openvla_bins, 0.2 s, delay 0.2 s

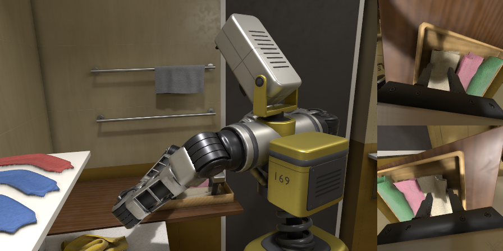R 101 269 1143, -8 82 56, 18 56 -81, 38. L -65 280 1116, -9 82 56, -17 -57 80, 38. Base. Camera 571, -3 -97 -23

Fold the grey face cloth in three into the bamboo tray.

127 115 127 133 129 130 105 127 115 127 133 128 130 104 128 128 128
